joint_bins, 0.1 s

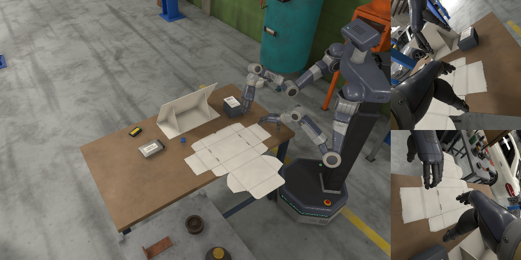R joints -20 62 7 60 24 -101 -65, 583 37 1001, 15 -7 -99, 5 100 -6, 96, tips 15 -12 123, 21 106 124, 4 106 125, -13 107 122, -28 104 102. L joints 71 30 -86 124 30 -74 7, 435 127 924, 15 -8 -98, -88 45 -17, 96, tips 15 12 123, 21 -106 124, 4 -106 125, -13 -107 122, -28 -104 102. Torso joints 582. Base. Camera 633 1498 2186, 14 -71 -69, -99 -16 -4

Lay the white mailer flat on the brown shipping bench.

137 125 120 121 146 127 118 255 128 128 128 128 128 128 128 128 128 128 128 128 128 128 128 128 128 128 128 128 128 128 255 128 128 128 128 128 128 128 128 128 128 128 128 128 128 128 128 128 128 128
